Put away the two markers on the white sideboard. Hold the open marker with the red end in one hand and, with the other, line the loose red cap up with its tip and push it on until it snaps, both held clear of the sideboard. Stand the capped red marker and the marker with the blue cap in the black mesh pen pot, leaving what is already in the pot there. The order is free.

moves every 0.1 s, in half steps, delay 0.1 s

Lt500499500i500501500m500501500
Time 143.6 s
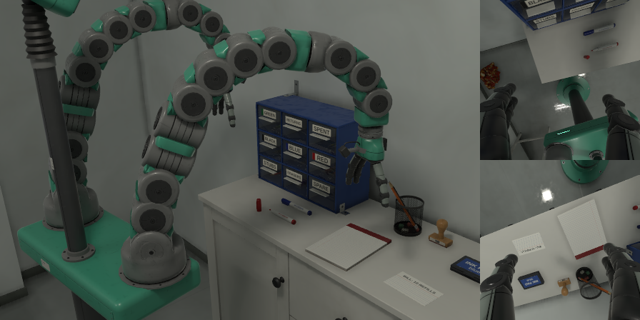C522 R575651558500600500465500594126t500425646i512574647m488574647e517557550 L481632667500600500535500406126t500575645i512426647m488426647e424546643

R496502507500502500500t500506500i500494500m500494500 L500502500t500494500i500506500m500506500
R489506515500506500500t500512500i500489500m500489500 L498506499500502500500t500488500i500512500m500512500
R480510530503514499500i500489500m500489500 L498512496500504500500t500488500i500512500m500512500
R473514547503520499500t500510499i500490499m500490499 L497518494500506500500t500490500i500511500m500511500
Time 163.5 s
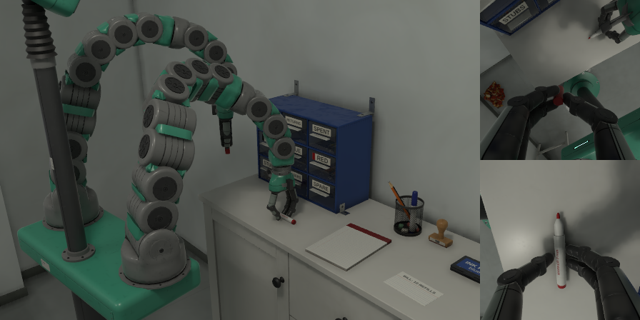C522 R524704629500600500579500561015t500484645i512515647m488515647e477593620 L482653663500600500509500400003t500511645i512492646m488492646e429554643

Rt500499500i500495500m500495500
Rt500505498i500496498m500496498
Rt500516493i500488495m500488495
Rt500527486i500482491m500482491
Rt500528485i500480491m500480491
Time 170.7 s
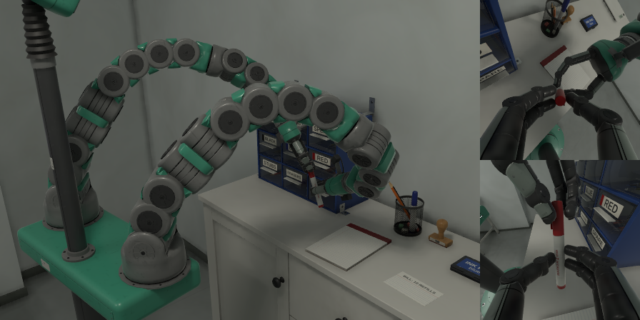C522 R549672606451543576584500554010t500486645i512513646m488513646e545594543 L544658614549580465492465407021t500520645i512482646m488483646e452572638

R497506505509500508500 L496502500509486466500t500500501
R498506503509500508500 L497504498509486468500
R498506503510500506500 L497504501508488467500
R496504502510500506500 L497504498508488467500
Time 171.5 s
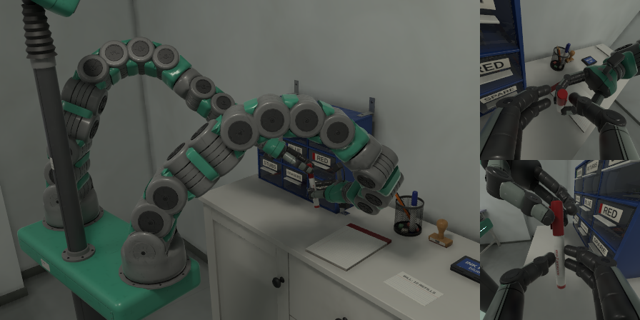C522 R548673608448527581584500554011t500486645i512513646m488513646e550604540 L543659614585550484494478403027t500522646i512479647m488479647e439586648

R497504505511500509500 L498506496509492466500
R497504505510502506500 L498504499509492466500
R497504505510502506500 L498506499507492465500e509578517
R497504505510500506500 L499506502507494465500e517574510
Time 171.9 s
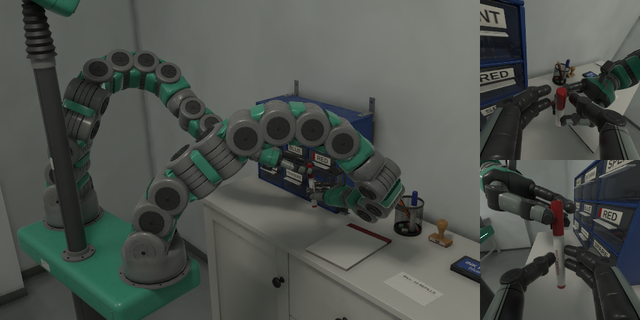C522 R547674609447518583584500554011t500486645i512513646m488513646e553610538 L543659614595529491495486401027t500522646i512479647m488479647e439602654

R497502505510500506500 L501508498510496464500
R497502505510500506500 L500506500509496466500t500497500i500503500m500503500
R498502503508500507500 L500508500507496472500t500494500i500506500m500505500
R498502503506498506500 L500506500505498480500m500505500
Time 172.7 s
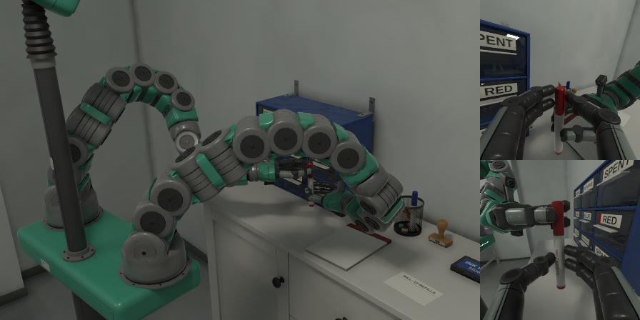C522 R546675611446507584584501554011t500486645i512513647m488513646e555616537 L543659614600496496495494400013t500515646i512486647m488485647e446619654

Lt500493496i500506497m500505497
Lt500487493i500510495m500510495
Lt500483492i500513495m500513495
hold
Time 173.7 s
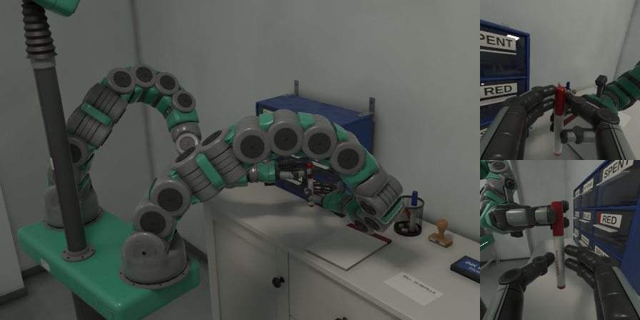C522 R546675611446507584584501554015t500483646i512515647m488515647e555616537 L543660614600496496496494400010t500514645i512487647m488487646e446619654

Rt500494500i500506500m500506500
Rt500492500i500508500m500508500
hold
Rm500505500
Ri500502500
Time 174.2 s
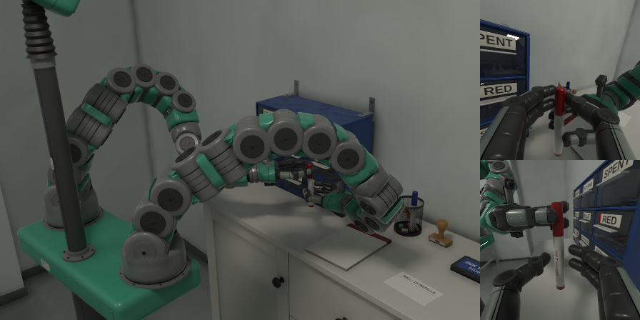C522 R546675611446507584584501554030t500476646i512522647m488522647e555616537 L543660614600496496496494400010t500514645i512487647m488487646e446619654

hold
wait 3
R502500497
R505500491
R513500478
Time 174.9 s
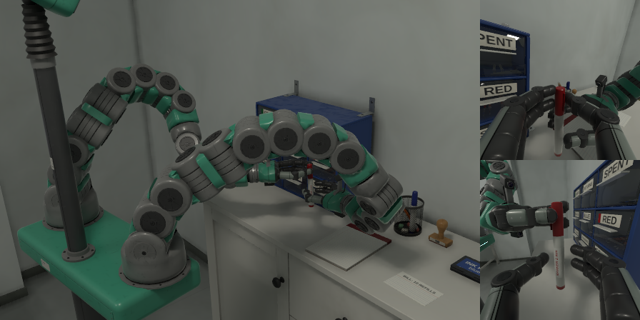C522 R546675610446507584584501554032t500475646i512524647m488524647e555617537 L543660614600496496496494400010t500514645i512487647m488487646e446619654

R522500462498502499500
R526498443495506497500
R525496434490512497500
R516494426484520495500 L507496495
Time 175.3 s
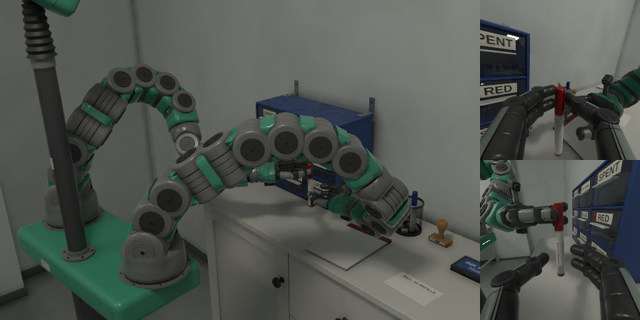C522 R551674601448509585586501552032t500475646i512524647m488524647e555615528 L543660614600496496496494400010t500514645i512487647m488487646e446619654

R507494425480526495500 L519492488502500501500
R502492425475528495500e438432431 L538484474
R501492427474528494500 L559476463
R501492427475528492500 L575470451502498501500
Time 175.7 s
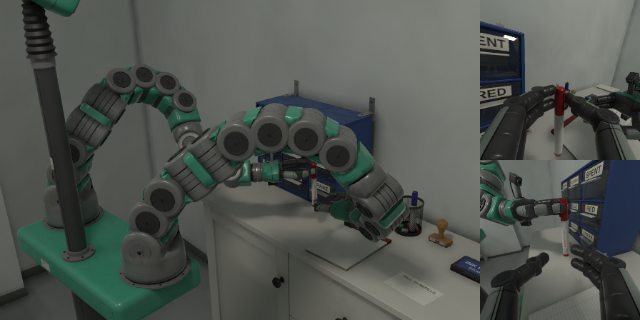C522 R553674586466524591594504534032t500475646i512524647m488524647e543602513 L549658610600497495495495400010t500514645i512487647m488487646e449617648

R501494427475530492500 L582468443503498502500
R501494427474530494500 L588468445503500502500e548466405
R500492428474528494500 L591468451
R501494431475526495500 L592468470502498501500
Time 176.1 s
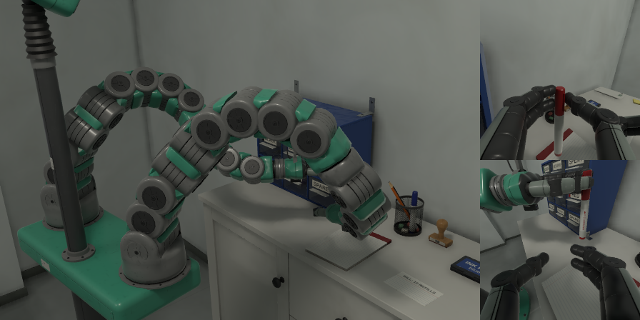C522 R554673571488541590599503512032t500475646i512524647m488524647e528589505 L566651599600498495494497400010t500514645i512487647m488487646e459611630

R502492437478524494500 L594472490503498502500
R501496450481520496500 L598478515
R499496469488514497500 L601484533503498502500
R500498484492506498500 L601486541
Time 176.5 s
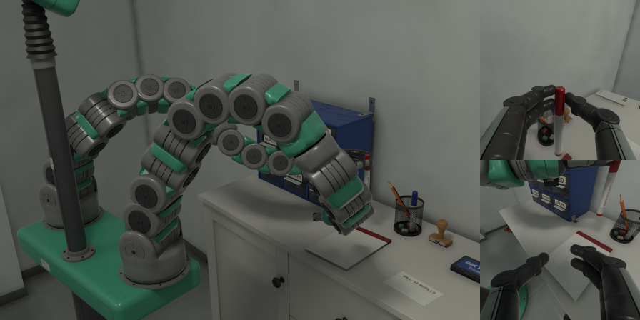C522 R554672559504553584600500495032t500475646i512524647m488524647e517581502 L586646599600499494494499400010t500514645i512487647m488487646e469611618

L600490540i500513494
L593496536502498501500
L582506527502498501500
L566524513
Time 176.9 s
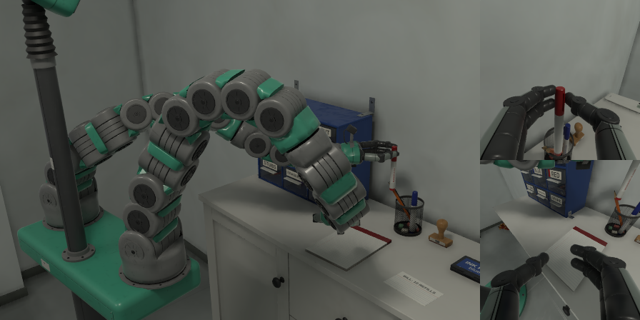C522 R554672558506555583600499494032t500475646i512524647m488524647e516580502 L607645606600500494494500400010t500514645i512487646m488487646e482618612

L553528505
L537528501
L523524500
L511510497500500500500
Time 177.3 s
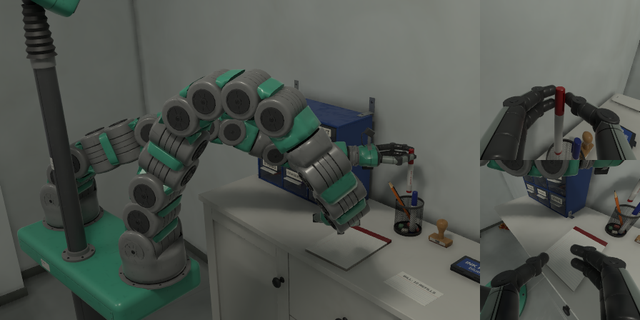C522 R554672558506555583600499494032t500475646i512524647m488524647e517580502 L616650607600501495495500400010t500514645i512487646m488487646e488627609

hold
hold
L502500501
L502502501
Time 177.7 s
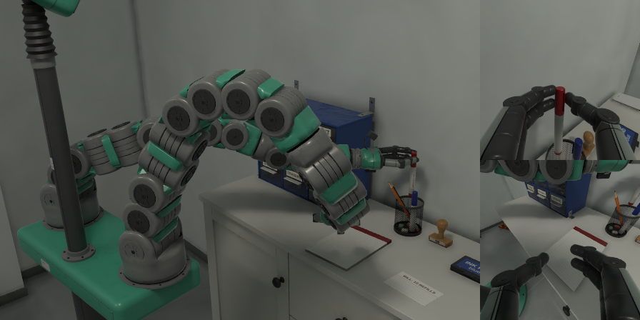C522 R554672558505555583600500494032t500475646i512524647m488524647e517580503 L617651607600501495495500400010t500514645i512487646m488487646e489627609

L499508502
L496518502502500501500
L493532505
L492546507503500502500
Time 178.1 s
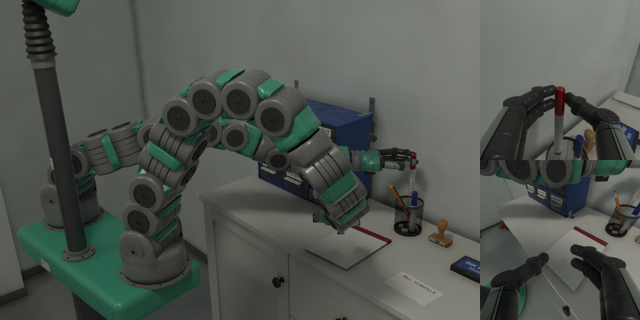C522 R554672558505555583600499494032t500475646i512524647m488524647e517580502 L617654608600501495495501400010t500514645i512487646m488487646e489629609

L490558508
L490564508e500542500
L492564507
L494558503
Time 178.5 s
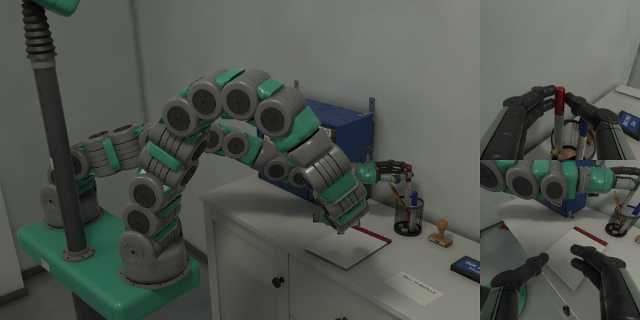C522 R554672558505555583600499494032t500475646i512524647m488524647e517580502 L615667609600502495495502400010t500514645i512487646m488487646e489637610

L498546503
L500536500
L500528500
L499522502
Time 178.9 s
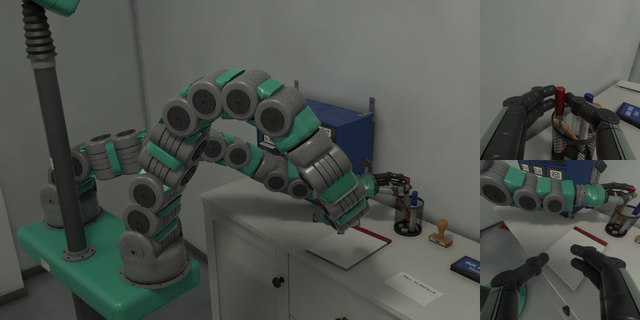C522 R554672558505555583600499494032t500475646i512524647m488524647e517580502 L615675609600502495495502400010t500514645i512487646m488487646e490642609

L499514502
L499508502
L500504500
hold
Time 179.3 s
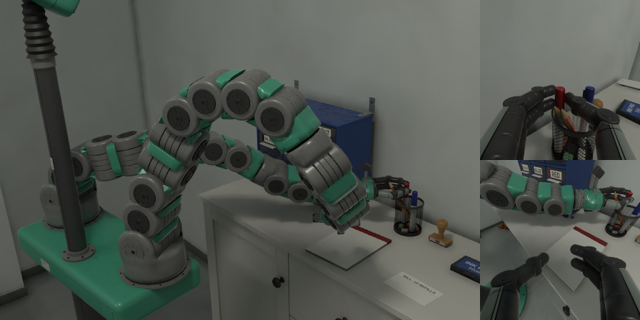C522 R554672558505555583600499494032t500475646i512524647m488524647e517580502 L614677610600502495495502400010t500514645i512487646m488487646e490644609

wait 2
Lt500492497i500506498m500506498
Lt500501500i500501500m500501500
Li500499500m500499500
Lt500501500i500498500m500498500
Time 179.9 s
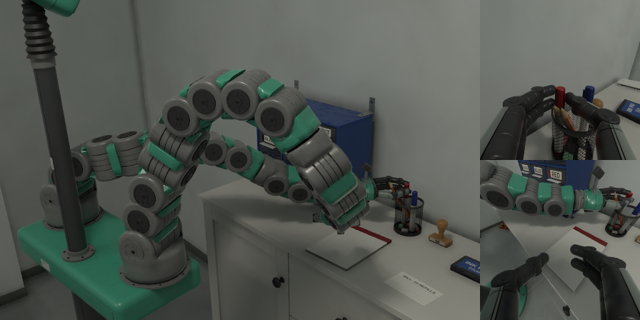C522 R554672558505555583600500494032t500475646i512524647m488524647e517580503 L614677609600502495495502400013t500516646i512486647m488486647e490644609

Lt500501500i500498500m500497500
Lt500502500i500497500m500497500
Lt500506500i500495500m500495500
Lt500505500i500495500
hold
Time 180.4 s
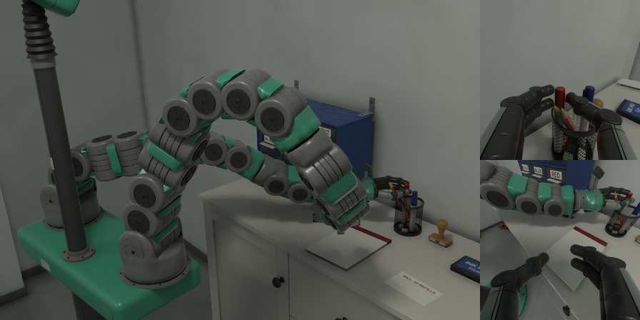C522 R554672558505555583600500494032t500475646i512524647m488524647e517580502 L614677609600502495495502400021t500519646i512482647m488482647e490644609

Lm500498500
hold
hold
L500496500
L500490500
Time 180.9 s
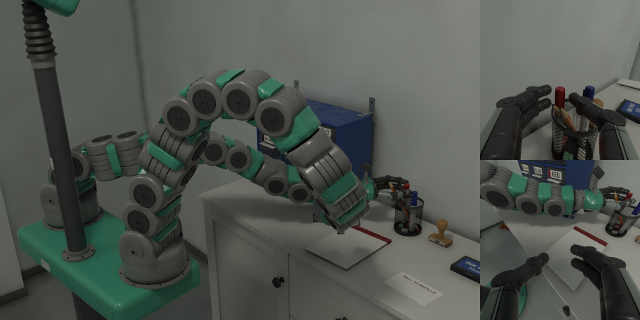C522 R554672558505555583600500494032t500475646i512524647m488524647e517580502 L614676609600502495495502400026t500522646i512479647m488479647e490644609

L500478500
L500462500
L494446499
L482436499
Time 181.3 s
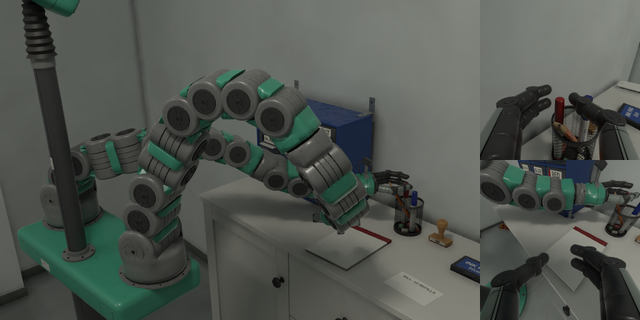C522 R554672558505555583600500494032t500475646i512524647m488524647e517580502 L614669610600502495495502400026t500522646i512479647m488479647e489638610

L464436498
L444444497500500500500e453430521
L428454493
L417468491
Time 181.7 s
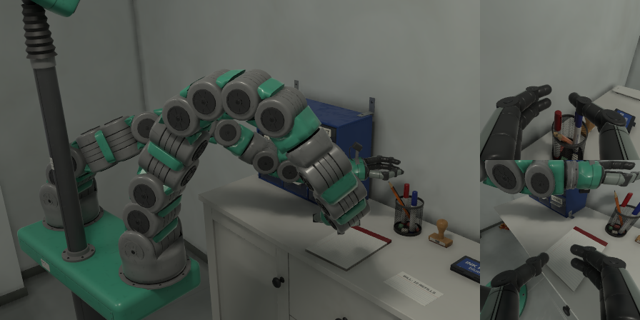C522 R554672558505555583600500494032t500475646i512524647m488524647e517580502 L603658609600501495495502400026t500522646i512479647m488479647e480623615

L415478490
L420484490
L435486492
L454494496
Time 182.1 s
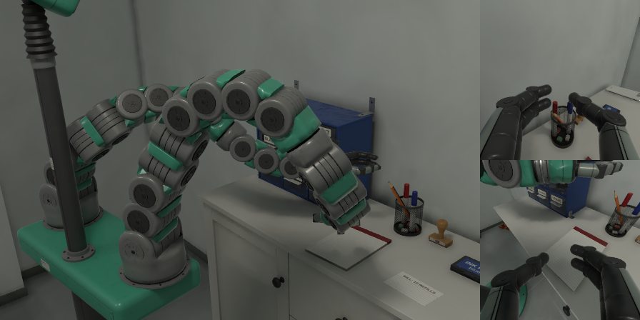C522 R554672558505555583600500494032t500475646i512524647m488524647e517580502 L587654607600501496496502400026t500522646i512479647m488479647e468615624

L473494498
L490498501
hold
hold
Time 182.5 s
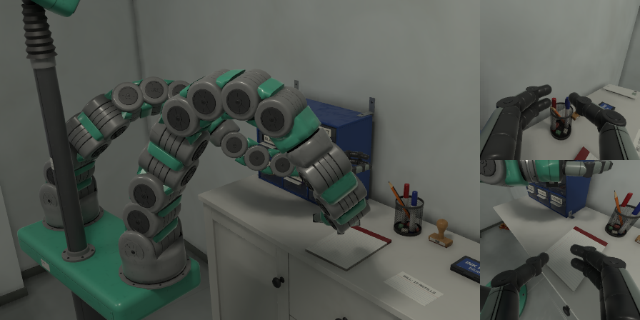C522 R554672558505555583600500494032t500475646i512524647m488524647e517580502 L583654607600501495495502400026t500522646i512479647m488479647e466614627

L500500500
hold
hold
hold
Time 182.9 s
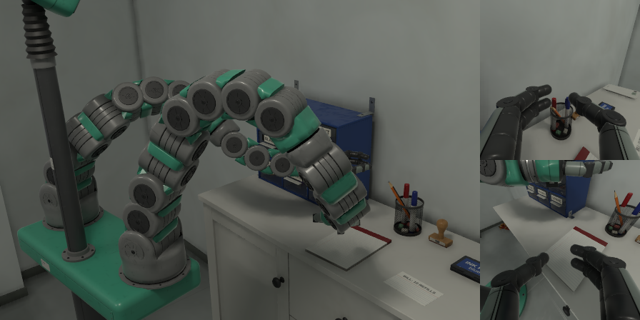C522 R554672558505555583600500494032t500475646i512524647m488524647e517580503 L583654607600501495495502400026t500522646i512479647m488479647e466614627

hold
hold
hold
hold
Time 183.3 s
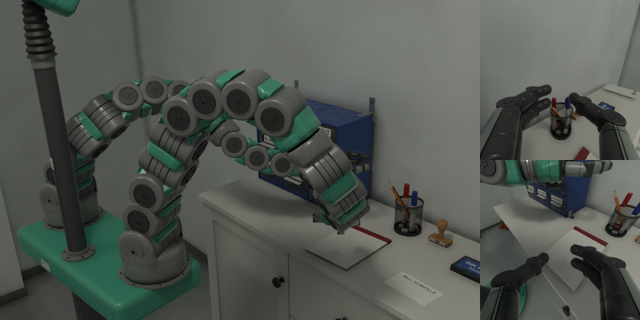C522 R554672558505555583600499494032t500475646i512524647m488524647e517580503 L583654607600501495495502400026t500522646i512479647m488479647e466614627

done
